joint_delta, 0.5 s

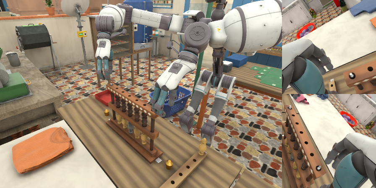R joints 139 58 -111 100 99 -49 7, 780 -260 302, -3 3 -100, 83 56 -1, 52, tips 21 22 153, 34 95 154, 9 94 155. L joints 142 39 -116 102 72 -59 73, 818 125 295, 0 -3 -100, -100 -4 0, 53, tips 21 -21 153, 34 -95 154, 9 -94 154. Torso joints 436. Base. Camera 1247 396 623, -65 -59 -49, -67 74 0

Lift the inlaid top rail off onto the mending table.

R526420462552296483937501t500500500i500500500m500501500 L474444535474543567408501t501500500i500500500m500500499 B500500500
